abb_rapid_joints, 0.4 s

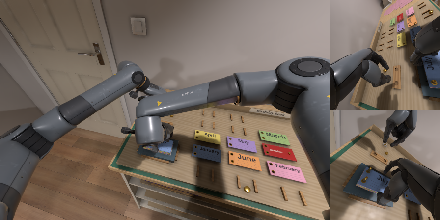R joints 96 34 -93 105 -118 86 -62, 463 30 65, -1 1 -100, 93 -38 -1, 40, tips 17 7 118, 27 85 120, 6 43 72, -13 41 64. L joints 55 43 -43 97 83 -70 -21, 603 43 122, 0 0 -100, -28 96 0, 7, tips 17 -29 123, 25 -63 125, 6 -44 75, -13 -40 67. Torso joints 617. Base. Camera 133 3 557, 73 2 -68, 3 -100 0
T_ROB_R: MoveAbsJ [95.9,33.6,-92.5,105.2,-118.1,85.7,-62.1], vmax, fine, tool0;
T_ROB_R: g_MoveTo 40.5;
T_ROB_R: Set_thumb [16.9,7.4,118.4];
T_ROB_R: Set_index [27.2,85.4,119.8];
T_ROB_R: Set_middle [5.6,43.5,72.1];
T_ROB_R: Set_ring [-13.2,40.6,64.0];
T_ROB_L: MoveAbsJ [55.0,43.4,-43.4,96.6,82.9,-70.4,-21.2], vmax, fine, tool0;
T_ROB_L: g_MoveTo 7.3;
T_ROB_L: Set_thumb [17.0,-29.5,123.1];
T_ROB_L: Set_index [24.9,-62.9,125.1];
T_ROB_L: Set_middle [5.6,-43.6,75.0];
T_ROB_L: Set_ring [-13.1,-39.9,66.9];
Set_torso [617.0];
Set_base [0.0,0.0,0.0];

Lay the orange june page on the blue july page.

T_ROB_R: MoveAbsJ [97.0,35.8,-91.7,107.1,-116.7,86.4,-62.8], vmax, fine, tool0;
T_ROB_R: g_MoveTo 41.0;
T_ROB_R: Set_thumb [16.7,7.4,118.3];
T_ROB_R: Set_index [27.1,85.6,119.7];
T_ROB_R: Set_middle [5.6,43.4,74.7];
T_ROB_R: Set_ring [-13.2,40.4,66.2];
T_ROB_L: g_MoveTo 7.6;
T_ROB_L: Set_thumb [17.0,-28.8,123.1];
T_ROB_L: Set_index [25.3,-62.9,125.1];
T_ROB_L: Set_middle [5.6,-44.2,74.4];
T_ROB_L: Set_ring [-13.3,-40.3,66.4];
